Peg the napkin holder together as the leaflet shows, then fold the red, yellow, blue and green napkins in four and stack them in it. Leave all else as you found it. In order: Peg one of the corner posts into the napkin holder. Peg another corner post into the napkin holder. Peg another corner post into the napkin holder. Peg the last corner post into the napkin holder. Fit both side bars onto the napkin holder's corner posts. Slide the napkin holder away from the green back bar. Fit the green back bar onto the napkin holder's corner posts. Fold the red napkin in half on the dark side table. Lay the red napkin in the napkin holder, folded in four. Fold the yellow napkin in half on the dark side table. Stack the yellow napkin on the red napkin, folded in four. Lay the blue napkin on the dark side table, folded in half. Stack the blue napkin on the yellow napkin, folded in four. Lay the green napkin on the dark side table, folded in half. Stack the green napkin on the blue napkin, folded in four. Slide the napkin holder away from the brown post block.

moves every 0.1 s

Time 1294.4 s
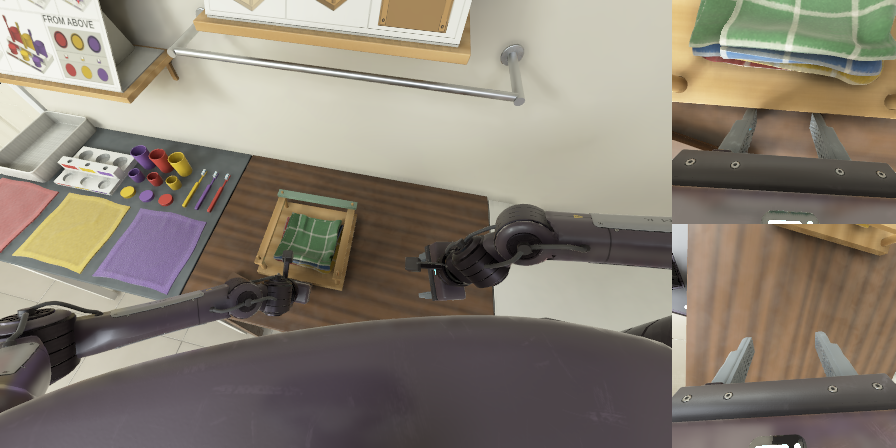C561 R550658299485597520495479598069e626555268 L472700309508591541598500479060e398602255 E492560

L502498509
R500500500 L502498510
L501499511
L501499509
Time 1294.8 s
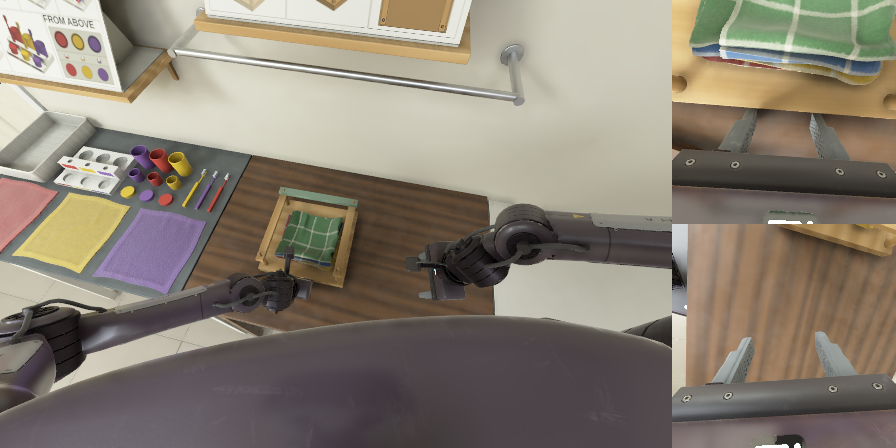C561 R550658300485597520495479598069e626555268 L473700311509591540598500479060e399603256 E492560

L502498509
L502498508
L501498509
L501499509
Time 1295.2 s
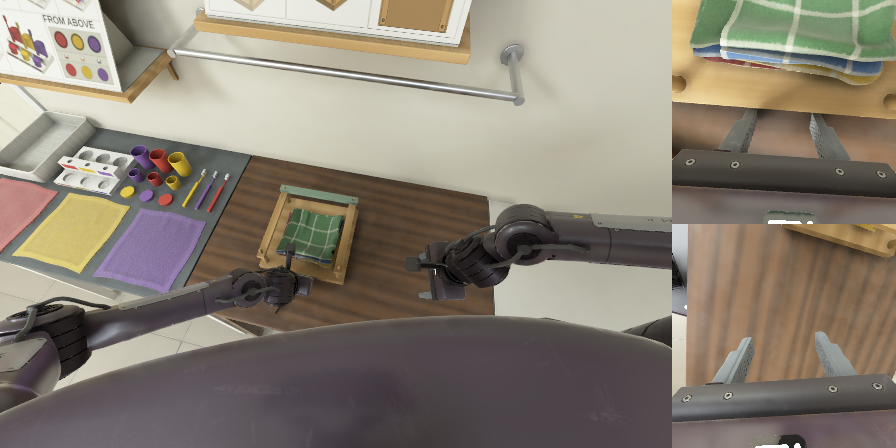C561 R550658299485597520495479598069e626555268 L473700314509591540598500479060e400603257 E492560

L501498510
L501499509
L501498509e503498506
Re500502499 L501498508
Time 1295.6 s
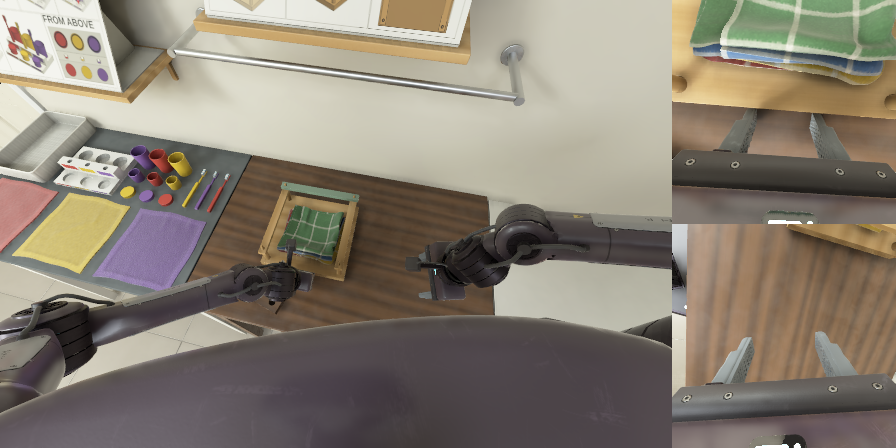C561 R550658299485597520495479598069e626555268 L474700316509591540598500479060e401603258 E492560

L501498508
L502499509
L502498510
L501498510
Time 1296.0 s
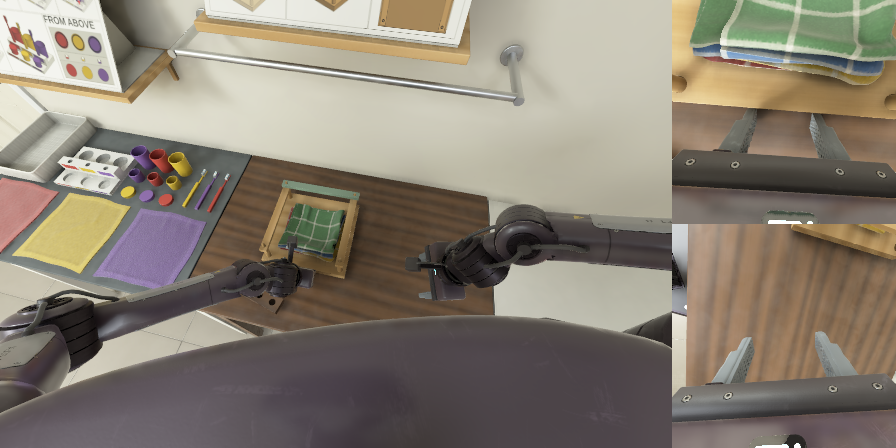C561 R550658299485597520495479598069e626556268 L474700318509591540598500479060e402604260 E492560

L501498510
L501498509
L502498509
L501498509
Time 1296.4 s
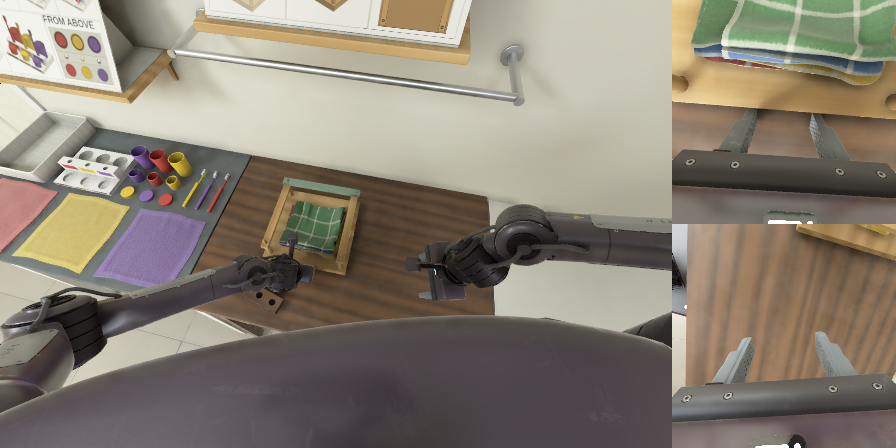C561 R550658299485597520495479598069e626556267 L475700321509591540598500479060e403604260 E492560

L501498509
L501498509
L501498509
L501499508
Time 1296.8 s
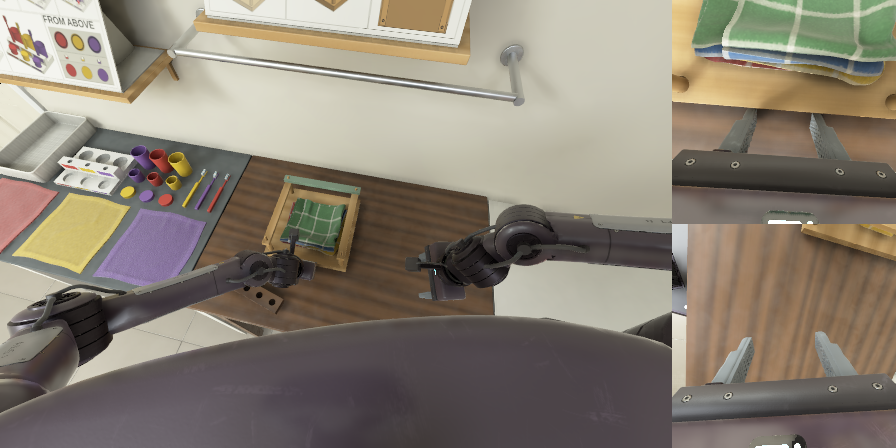C561 R550658299485597520495479598069e626556267 L475700324509591540598500479060e405604261 E492560

L501499508
L501498509
L502497510
L502498510
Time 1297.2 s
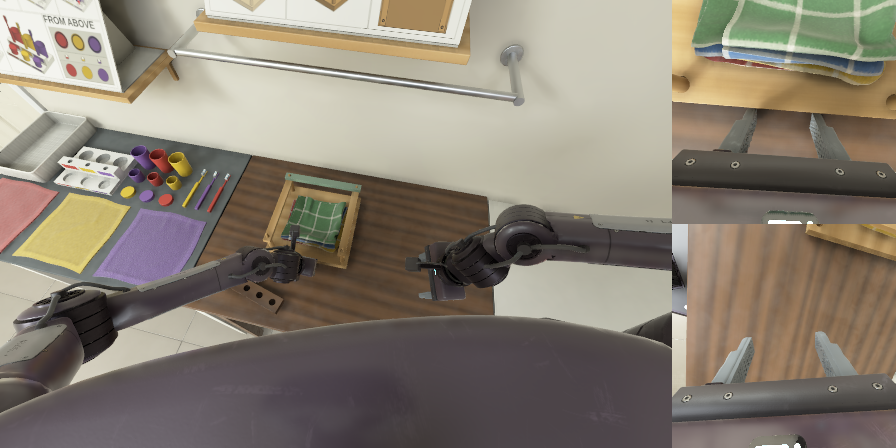C561 R550658299485597520495479598069e626556267 L475700326509591540598500478060e406605262 E492560

L501499508
L501498508
L501498509
L501497510
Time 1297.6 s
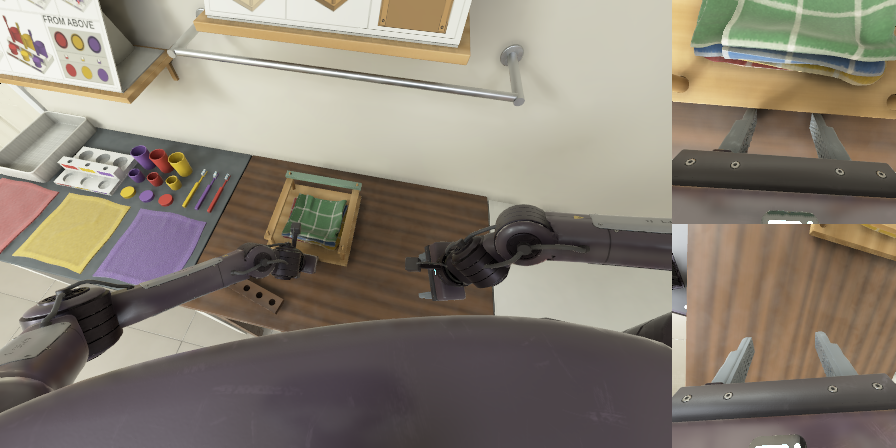C561 R550658299485597520495479598069e626556267 L476700328509591540598500478060e407605263 E492560

L501497510
L501499509
L501498509
L502497510
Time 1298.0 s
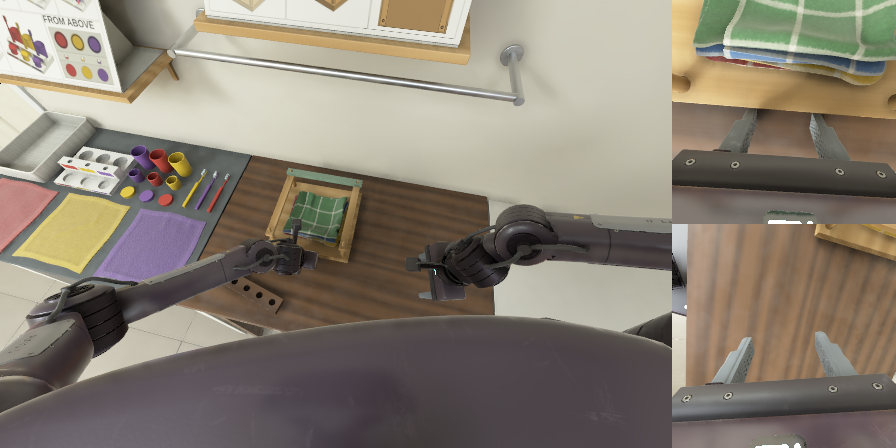C561 R550658299485597520495479598069e626556267 L476700331509591540598500479060e409605264 E492560

L501499507
L501498506
hold
hold
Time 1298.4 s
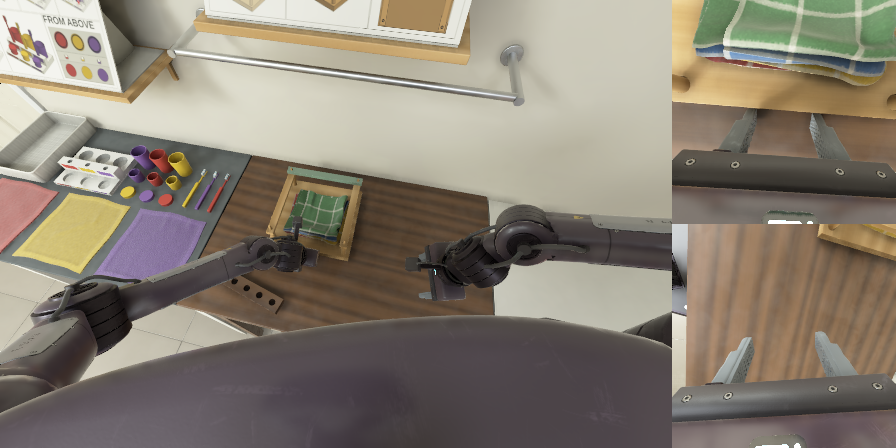C561 R550658299485597520495479598069e626556267 L476700333508591540598500479060e409605265 E492560

hold
L499497501
L499495497e496497501
L497494492
L496493487500500500503
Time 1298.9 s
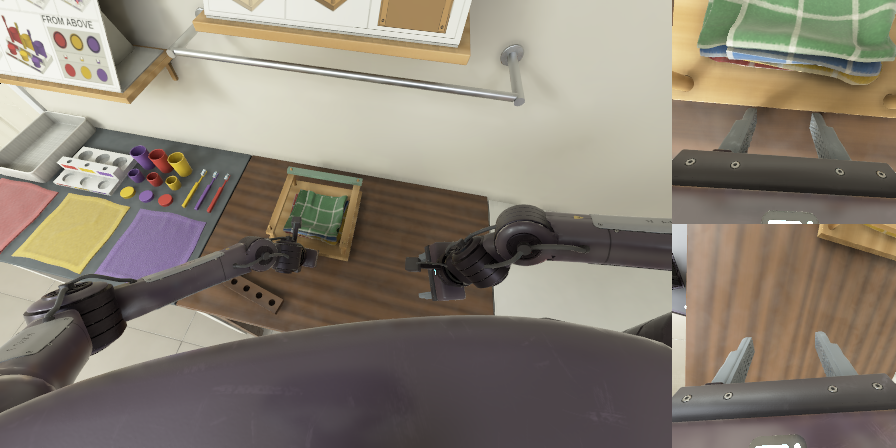C561 R550658299485597520495479598069e626555267 L476699331509591541598500479060e407604264 E492560

L495489485
L493484485501500500505
L491480487
L490476490
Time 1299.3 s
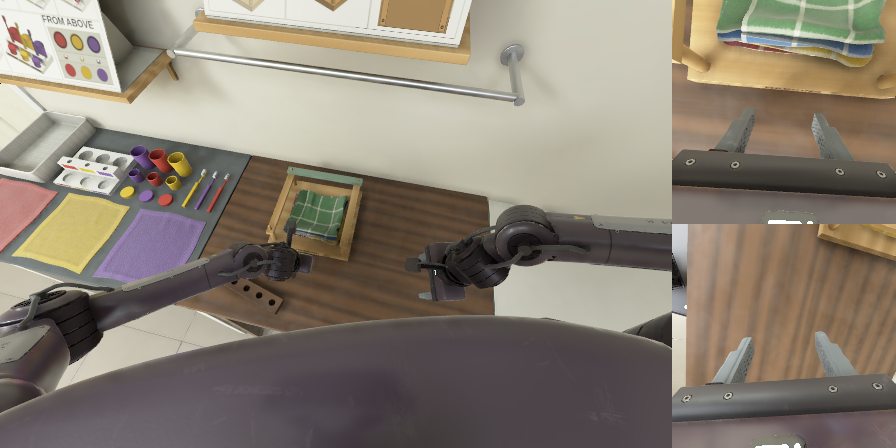C561 R550658299485597520495479598069e626556267 L473692325509591542598500479065e401602260 E492560

L490475491
L490475490499500500505e486490495
L489475490
L488475491
